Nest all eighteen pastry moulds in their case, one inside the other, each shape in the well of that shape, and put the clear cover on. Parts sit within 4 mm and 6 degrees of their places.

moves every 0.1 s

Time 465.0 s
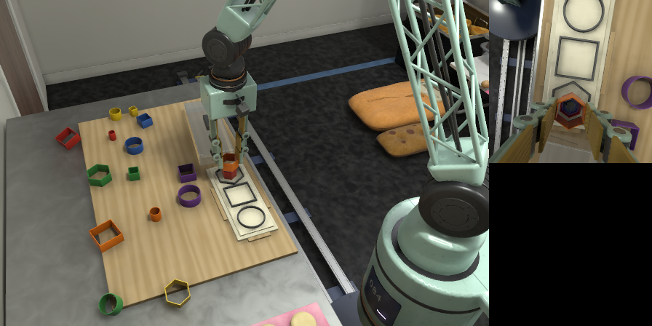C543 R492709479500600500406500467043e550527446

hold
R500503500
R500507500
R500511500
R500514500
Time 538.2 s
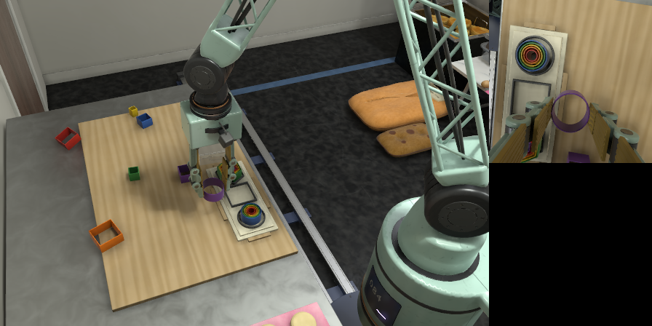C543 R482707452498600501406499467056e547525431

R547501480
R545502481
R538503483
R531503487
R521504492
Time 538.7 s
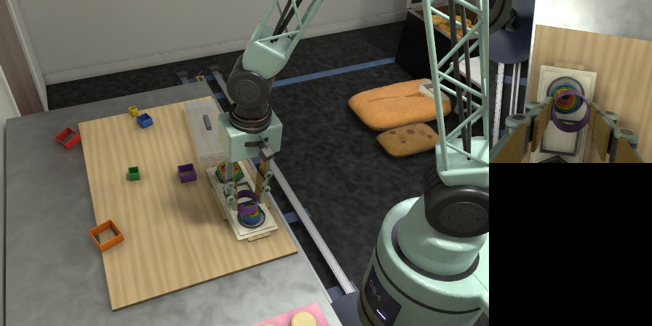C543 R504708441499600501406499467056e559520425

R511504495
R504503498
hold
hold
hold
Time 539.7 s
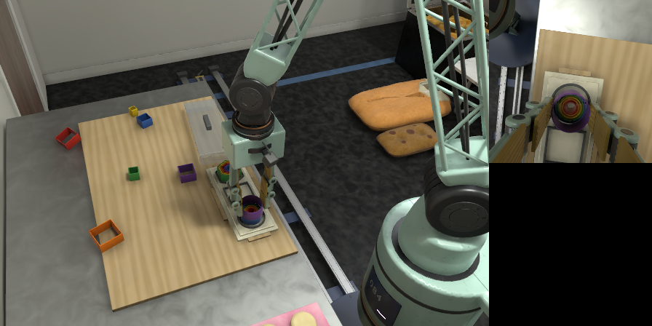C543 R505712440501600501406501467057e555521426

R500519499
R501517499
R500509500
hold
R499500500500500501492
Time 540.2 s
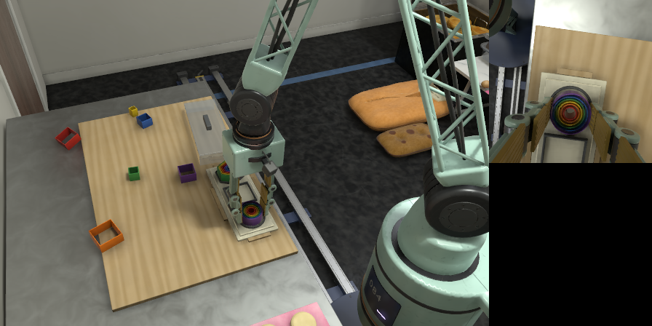C543 R506718440500600500406500467058e548524428

hold
hold
hold
hold
R500500501500500500511
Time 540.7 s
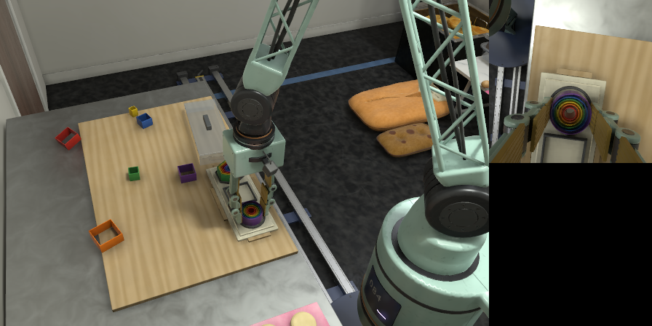C543 R506718440500600500406500467058e549524428

hold
hold
R500500500
hold
hold
R500495500
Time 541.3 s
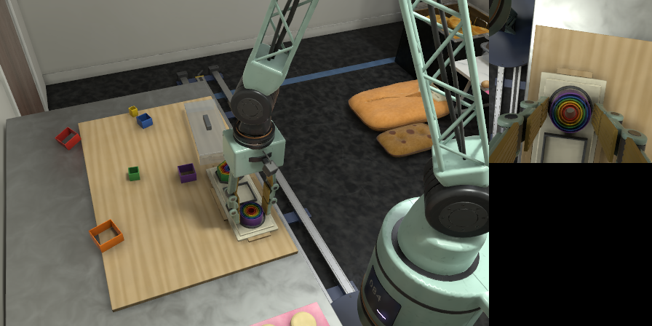C543 R506718440500600500406500467070e549524428

R500487500
R494481507500499500466
R482481521500498500500
R471485533500496499500
R466492539500496499500
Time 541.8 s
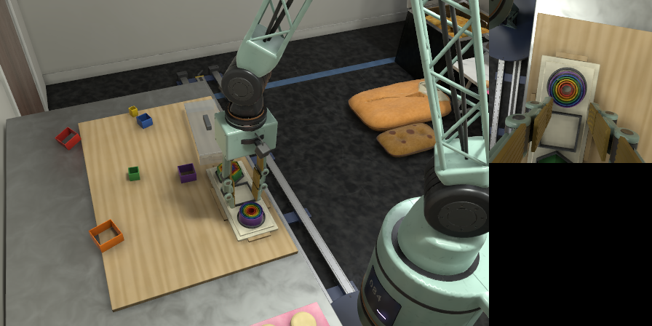C543 R499709448500600500407500464049e554522430

R464498542501496500500
R463501543501495500500
R463501543501495501500
R463501543502496501500
R464500543502496501500
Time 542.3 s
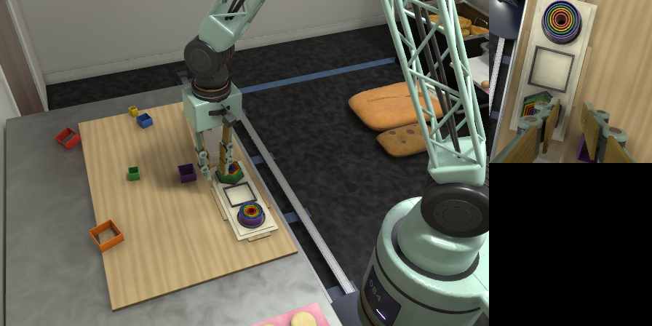C543 R481709470501600498410500457036e544529442

R463501542502495501500
R463502543502495501500
R463501542502495501500
R463501542502496501500
R464501542502496502500
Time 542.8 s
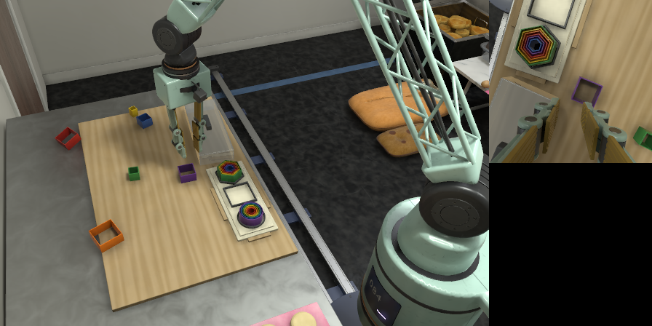C543 R463709493501600498414500449036e532538455

R464501543502495502500
R463501543502495502500
R462502543502496501500
R463502542502496501500
R463502542502495502500
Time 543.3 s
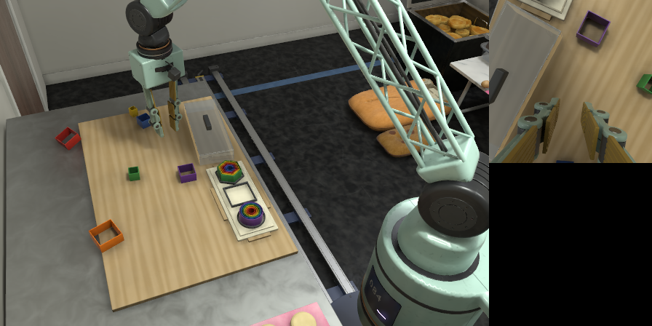C543 R444709516502600499418500442036e521550467

R464501542502495502500
R464501542502496502500
R463502542501496502500
R463502542501496502500
R463503542502495502500
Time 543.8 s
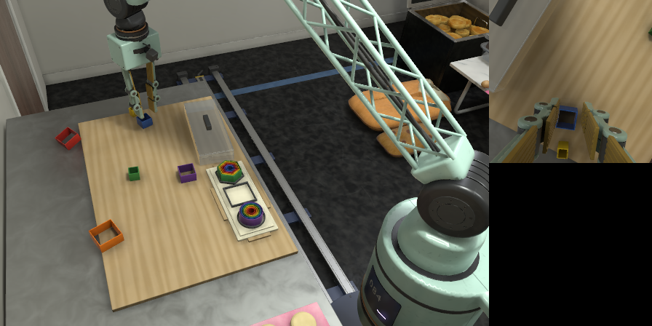C543 R426708538501600498423500436036e510567481

R466504538502496502500
R471505533502497502500
R479506524502498502500
R487506515502498502500
R493505508
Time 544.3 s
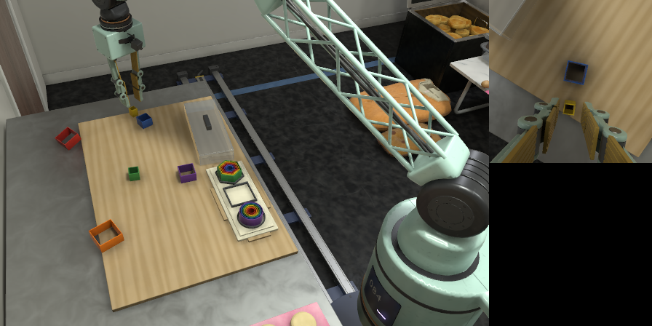C543 R414710553501600499427500432036e502582490

R497503503
hold
hold
hold
R500506500500501500500
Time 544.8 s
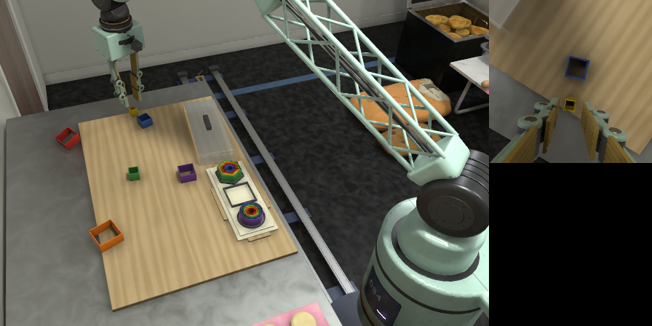C543 R413711554500600500427500431036e502582490

R500513500
R500520500500501500500
R501521500500501500500
R500518500
R500512500
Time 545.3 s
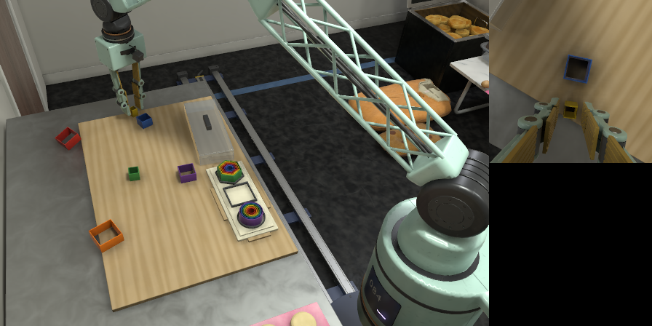C543 R413720554500600500426500432035e500586491

R500504500
hold
hold
R500500500500501500476
hold
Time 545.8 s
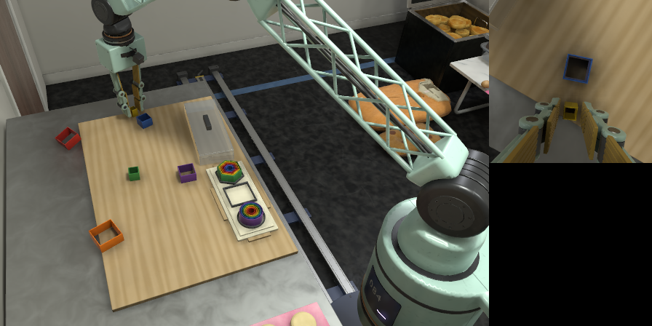C543 R413721554500600500426500433028e500586491

hold
hold
hold
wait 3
R500490500
R501480498
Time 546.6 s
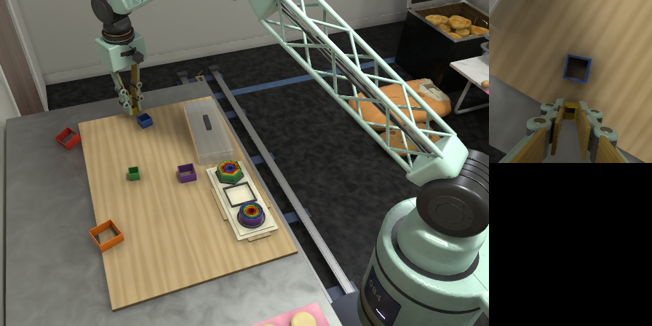C543 R413720554500600500426500433019e500586491

R509469490500501500500
R519469481500503500500
R530476470500504500500
R537487462499505499500
R540496458499505498500
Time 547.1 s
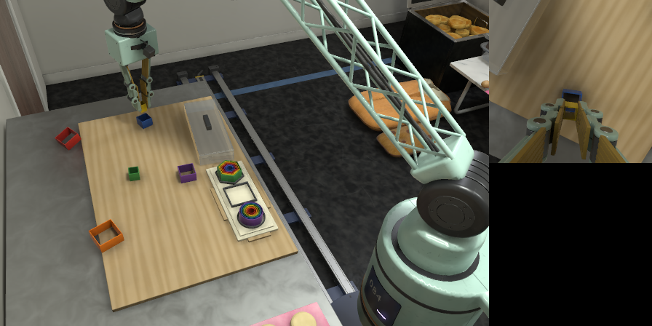C543 R424708542498600501422499437019e511567481

R541498457498505498500
R541499458498505498500
R541500458498505498500
R541500458498505497500
R541500458498505497500
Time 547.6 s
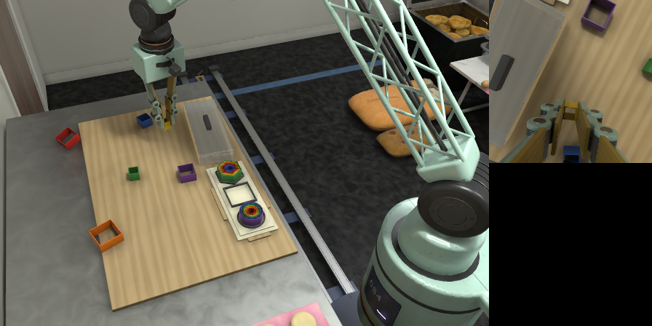C543 R447707517498600502416499446019e524549468

R540500458498505498500
R540500458498505498500
R540500458498505498500
R540500458498505498500
R541500458498505498500
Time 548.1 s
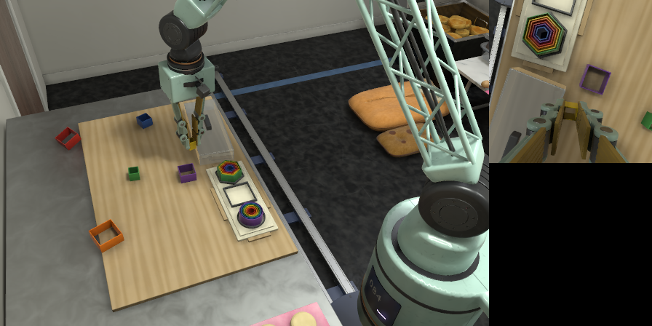C543 R467707495498600502411499454019e536536455

R541500458498505498500
R541500458498505498500
R540500458498505498500
R540501459498505498500
R539501459498505498500
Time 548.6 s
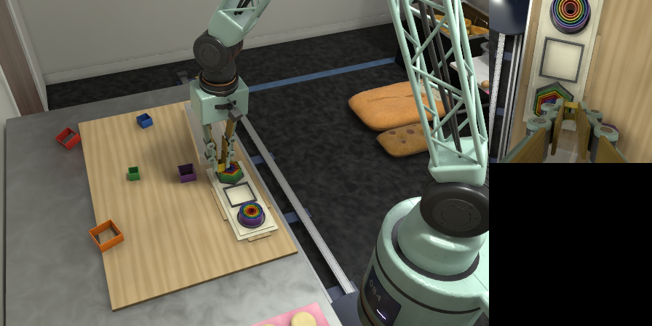C543 R488708472498600502407499462019e548526442

R535502464498505498500
R529503471498503498500
R519504481498502498500
R511504488
R504504495
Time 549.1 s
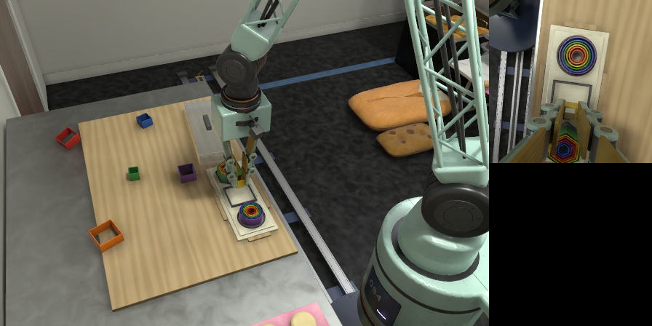C543 R499709460499600501406500467019e554523435

hold
hold
hold
R500503500
R500506500
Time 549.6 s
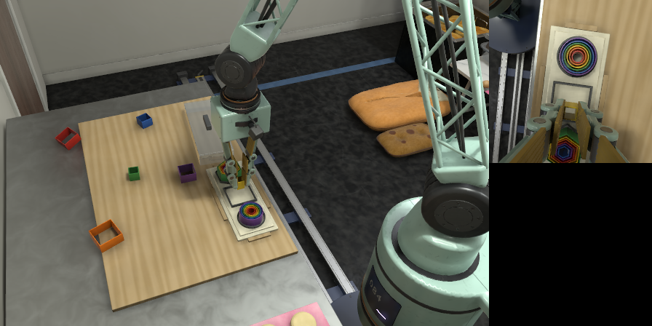C543 R499710460500600500406500467019e553523436

R499511500
R499514500
R500515500
R501514499
R500510500
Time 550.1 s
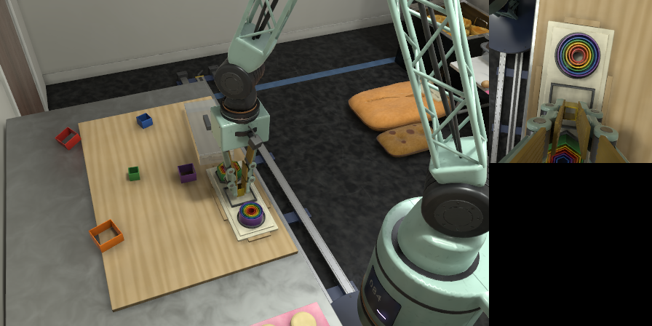C543 R499717460500600500406500467019e547526439

R500507500
hold
hold
R500500500500500500500
hold
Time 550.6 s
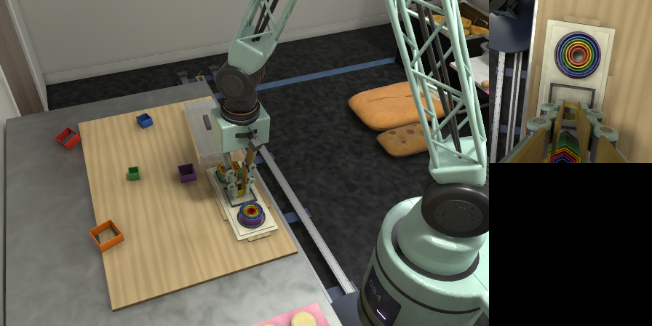C543 R499718460500600500406500467019e546527439

hold
hold
R500500500500500500510
hold
hold
hold
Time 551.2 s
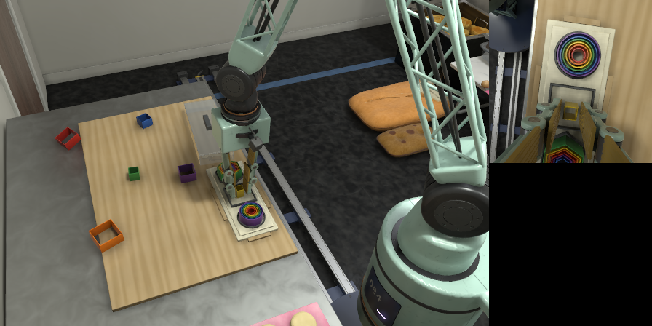C543 R499718460499600500406499467030e546527439

hold
R500494500
R499486500500500499514
R486480503500501500500
R470480508500502500500
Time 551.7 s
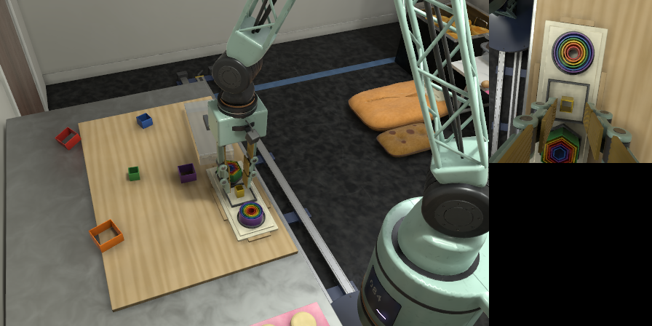C543 R495712461499600500405499468044e550525437

R456486512500503499500
R448494513500503499500
R445499514500503500500
R445500514500503501500
R445500514
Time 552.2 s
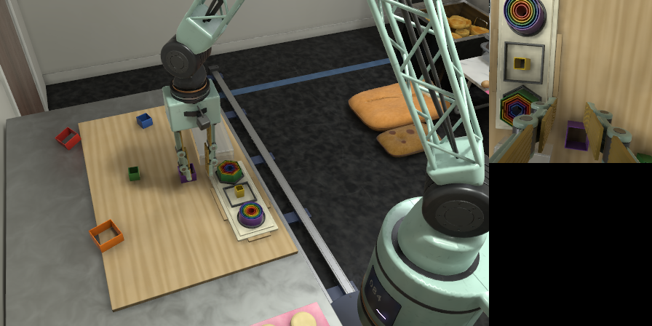C543 R469708469502600500404501473044e538531441

R444502514501502502500
R445501514501503502500
R445501513500503502500
R445501514500503502500
R446502514501503503500
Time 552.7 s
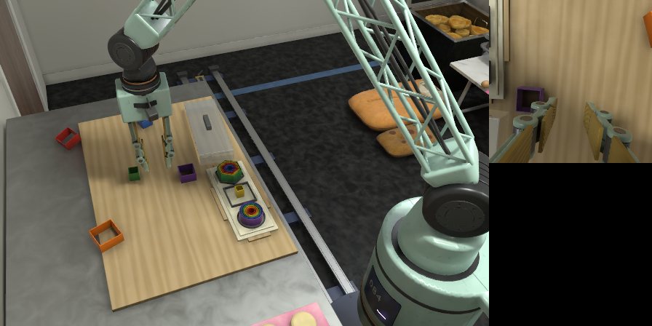C543 R440709477502600499403502477044e521542446

R452503512501503503500
R461504510
R472506507
R483506504
R493504502501501502500
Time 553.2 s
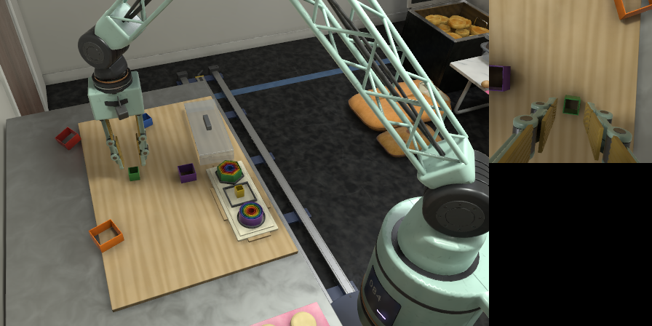C543 R425711481501600500402501480044e510552449

hold
hold
R500506500
R499513500500499501500
R499520500
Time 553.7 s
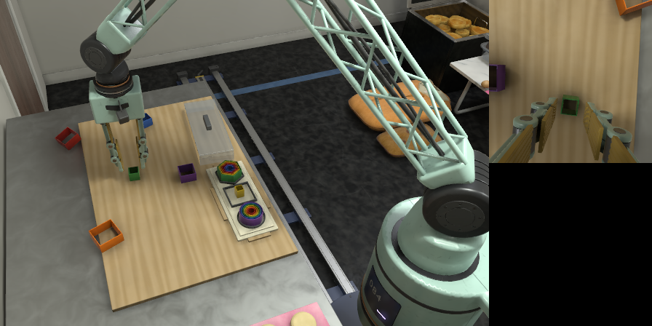C543 R425714481500600500402500480044e509553449

R501521499
R501518499
R500511500
R499504500
hold
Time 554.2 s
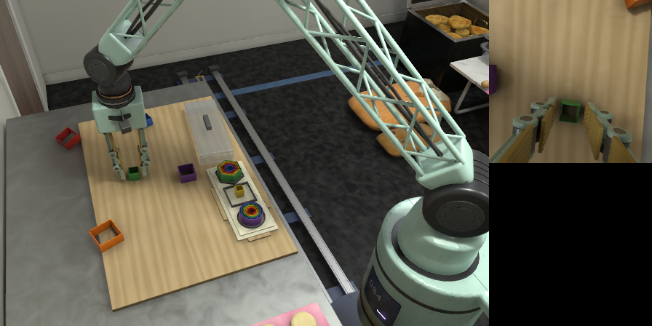C543 R425721481500600500402500479044e506556450

hold
R500500500500500500476
hold
hold
hold
hold
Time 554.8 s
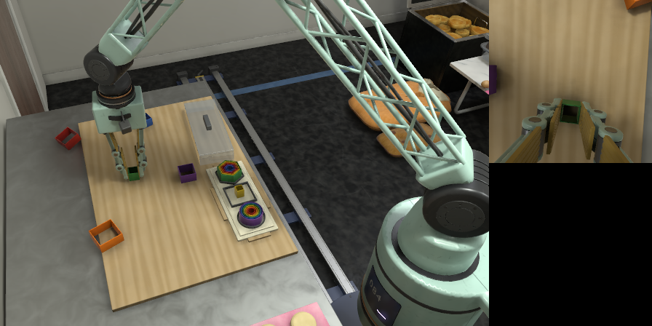C543 R425721481500600500402500479028e506556450

hold
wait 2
R500491500
R503481500500499500500
R515470497
R529468493500498500500
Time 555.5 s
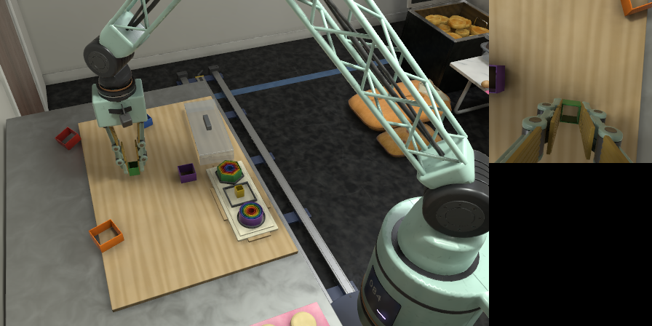C543 R426716481500600500402500479027e510551449

R543475489500498500500
R551486487500497499500
R555495486499497498500
R556498486499498497500
R556500487499498497500
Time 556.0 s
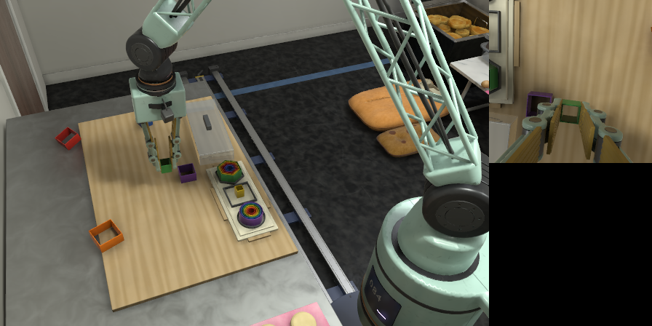C543 R449707474497600501403498474027e530536443

R555501486499497497500
R556500486499497497500
R555500486499498497500
R555500487499498498500
R553501487499497498500
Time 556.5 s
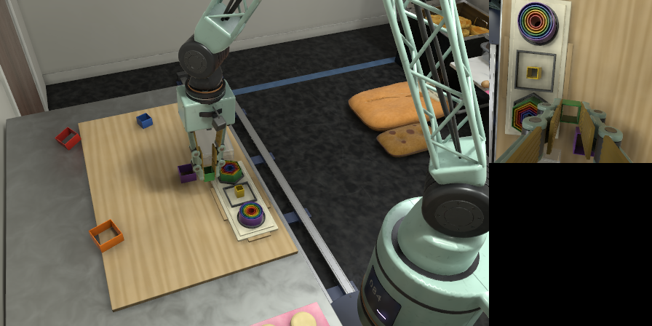C543 R481707465498600501405498470027e546526438

R547502488
R538503490500498497500
R525504494
R515505497
R506504499
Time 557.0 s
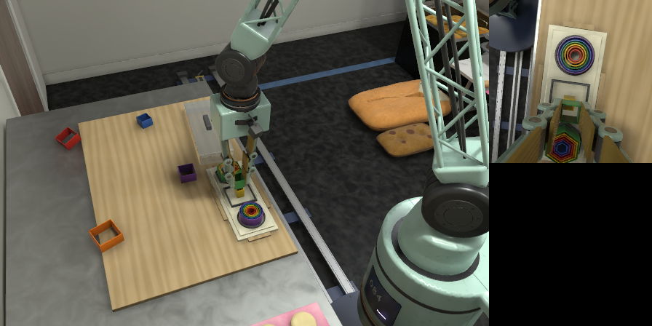C543 R498709460499600501406499467027e555522435

hold
hold
R500503499
R501507499
R500511500
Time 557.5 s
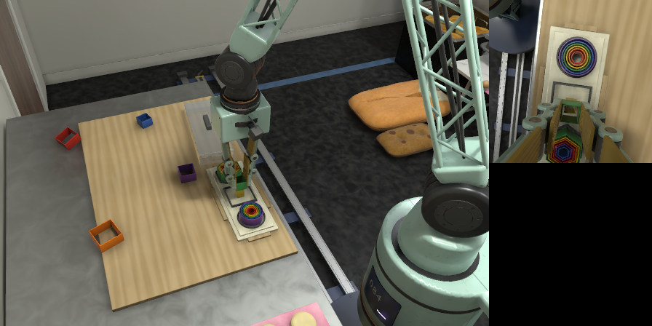C543 R499710460500600500406500467027e553523436

R500514500
R500515500
R500514500
R500510500
R500506500
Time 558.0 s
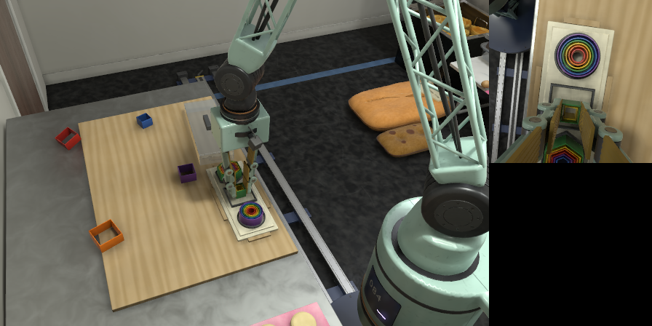C543 R499717460500600500406500467027e546527439

R501503500
hold
hold
R500500500
hold
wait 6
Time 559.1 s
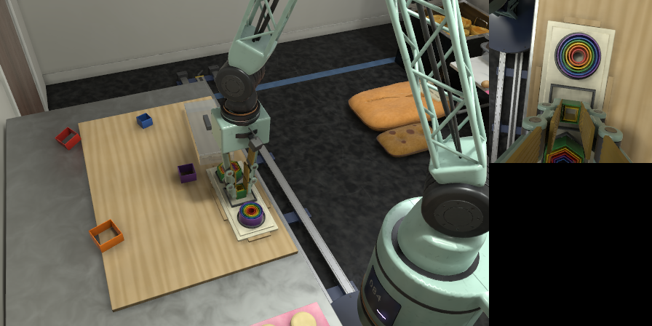C543 R499718460500600500406500467027e546527439

R500500500500500500510
hold
hold
hold
R500498500
